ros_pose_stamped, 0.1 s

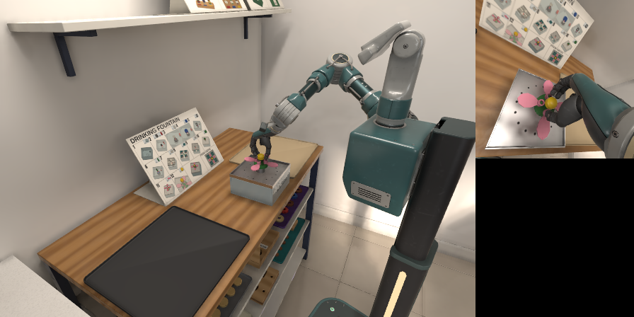R 478 19 1045, -1 -1 -100, 100 -5 -1, 35, tips 15 22 124, 23 72 125, 6 72 125, -10 40 62, -22 39 56. Base. Camera -127 785 1565, 61 -63 -48, -73 -68 -3
pose: {position: {x: 0.4784, y: 0.0194, z: 1.0453}, orientation: {x: 0.724, y: 0.690, z: -0.007, w: 0.003}}
gripper: {position: 0.0349}
thumb: {thumb_x: 0.0153, thumb_y: 0.0222, thumb_z: 0.1241}
index: {index_x: 0.0234, index_y: 0.0724, index_z: 0.1251}
middle: {middle_x: 0.0063, middle_y: 0.0719, middle_z: 0.1252}
ring: {ring_x: -0.0102, ring_y: 0.0400, ring_z: 0.0619}
little: {little_x: -0.0218, little_y: 0.0394, little_z: 0.0560}
base: {forward: 0.0000, left: 0.0000, turn_left: 0.000}

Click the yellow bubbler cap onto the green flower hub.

pose: {position: {x: 0.4777, y: 0.0196, z: 1.0448}, orientation: {x: 0.724, y: 0.690, z: -0.007, w: 0.003}}
gripper: {position: 0.0357}
thumb: {thumb_x: 0.0155, thumb_y: 0.0220, thumb_z: 0.1241}
index: {index_x: 0.0233, index_y: 0.0723, index_z: 0.1251}
middle: {middle_x: 0.0064, middle_y: 0.0717, middle_z: 0.1253}
ring: {ring_x: -0.0101, ring_y: 0.0400, ring_z: 0.0645}
little: {little_x: -0.0211, little_y: 0.0392, little_z: 0.0582}
base: {forward: 0.0000, left: 0.0002, turn_left: 0.000}
